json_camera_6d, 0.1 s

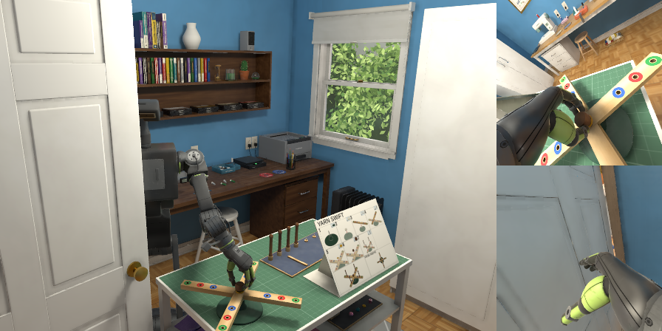R -657 -22 1335, 66 64 -39, -47 -6 -88, 96, tips 15 -12 123, 21 106 124, 4 106 125, -13 107 122, -28 104 102. L -30 421 1366, -2 96 28, -91 -13 38, 26, tips 16 -26 124, 24 -67 125, 6 -67 125, -10 -43 56, -22 -41 51. Base. Camera 886, 1 -96 -27
{"right": {"position": [-0.657, -0.022, 1.335], "rotation": [0.585, -0.767, -0.264, -0.470, -0.055, -0.881], "gripper": 0.096, "thumb": [0.015, -0.012, 0.123], "index": [0.021, 0.106, 0.124], "middle": [0.004, 0.106, 0.125], "ring": [-0.013, 0.107, 0.122], "little": [-0.028, 0.104, 0.102]}, "left": {"position": [-0.030, 0.421, 1.366], "rotation": [-0.404, 0.249, -0.881, -0.915, -0.127, 0.384], "gripper": 0.026, "thumb": [0.016, -0.026, 0.124], "index": [0.024, -0.067, 0.125], "middle": [0.006, -0.067, 0.125], "ring": [-0.010, -0.043, 0.056], "little": [-0.022, -0.041, 0.051]}, "base": [0.000, 0.000, 0.000]}

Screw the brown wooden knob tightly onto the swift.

{"right": {"position": [-0.657, -0.022, 1.335], "rotation": [0.586, -0.767, -0.262, -0.470, -0.057, -0.881], "gripper": 0.096, "thumb": [0.015, -0.012, 0.123], "index": [0.021, 0.106, 0.124], "middle": [0.004, 0.106, 0.125], "ring": [-0.013, 0.107, 0.122], "little": [-0.028, 0.104, 0.102]}, "left": {"position": [-0.030, 0.421, 1.367], "rotation": [-0.482, 0.238, -0.843, -0.876, -0.148, 0.459], "gripper": 0.011, "thumb": [0.017, -0.049, 0.117], "index": [0.022, -0.055, 0.122], "middle": [0.005, -0.057, 0.121], "ring": [-0.011, -0.042, 0.056], "little": [-0.021, -0.041, 0.051]}, "base": [0.000, 0.000, 0.000]}
